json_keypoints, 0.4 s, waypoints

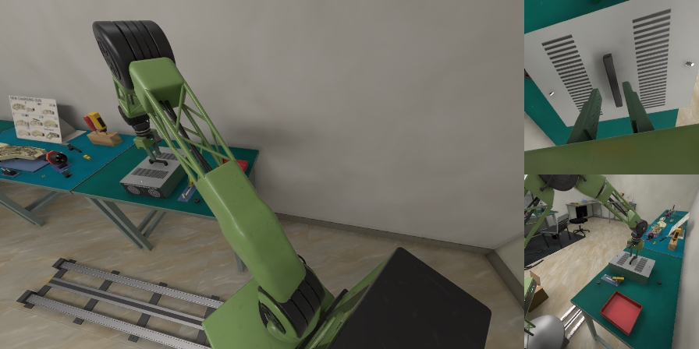R 945 104 132, 1 0 -100, -67 75 -1, 36. Camera 4 142 693, 57 -47 -67, -63 -78 0
{"arm": {"points": [944.0, 103.9, 252.4, 963.2, 82.9, 132.6, 926.2, 124.3, 132.3]}}

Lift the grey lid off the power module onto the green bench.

{"arm": {"points": [942.2, 107.0, 248.8, 961.3, 86.2, 128.9, 924.4, 127.7, 128.7]}}
